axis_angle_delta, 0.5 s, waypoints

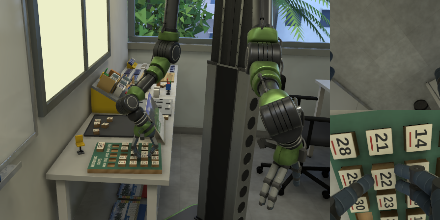R 356 -81 48, 0 0 -100, 76 -65 0, 25, tips 0 -22 145, 12 20 146, -12 20 146. L 442 594 234, 0 0 -100, -100 0 0, 126, tips 0 75 145, 12 -74 147, -12 -74 147. Base. Camera 1198 956 720, -64 -69 -33, -74 67 3

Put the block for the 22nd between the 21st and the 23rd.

right position: 0.0 0.0 -0.6; rotation: 0.05 -0.99 -0.09 0.1; gripper: 1.1; thumb: 0.0 0.3 -0.1; index: 0.0 -0.2 -0.1; middle: 0.0 -0.2 -0.1
left position: 0.0 0.0 0.0
base: 0.0 0.0 0.0
